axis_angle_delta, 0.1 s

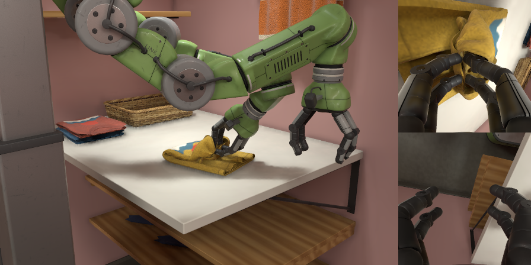R 394 -377 921, 0 1 -100, -17 98 1, 72, tips 18 -44 147, 18 44 147, -18 44 147, -18 -44 147. L 425 -44 850, -11 66 -74, -12 73 67, 0, tips 18 4 147, 18 -10 146, -18 -10 146, -18 6 148. Base. Camera -351 -797 1193, 66 70 -27, 73 -68 -1

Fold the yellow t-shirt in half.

right gripper: 7.2; thumb: 0.0 0.0 0.0; index: 0.0 0.0 0.0; middle: 0.0 0.0 0.0; ring: 0.0 0.0 0.0
left position: 0.0 -0.2 -0.2; rotation: -0.99 -0.14 0.00 1.9; thumb: 0.0 -1.2 -0.9; index: 0.0 2.1 -1.2; middle: 0.0 1.9 -1.1; ring: 0.0 -2.1 -1.5
